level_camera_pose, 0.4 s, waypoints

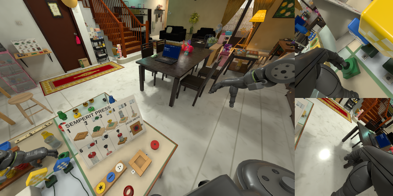R 327 281 334, 0 100 0, -35 0 94, 81, tips 13 -10 103, 18 89 104, 3 90 105, -11 90 102, -24 88 86. L -554 624 193, 0 100 0, -72 0 -70, 57, tips 12 -5 105, 20 -74 106, 5 -74 106, -8 -34 56, -18 -33 50. Base. Camera 686, 0 64 76, 100 0 0
R582570333500600500465500594081t500500500i500500500m500500500r500500500l500500500 L362656298500600500428500430057t500500500i500500500m500500500r500500500l500500500 B500500500

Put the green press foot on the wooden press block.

L371657308500600500419500442057l501500501
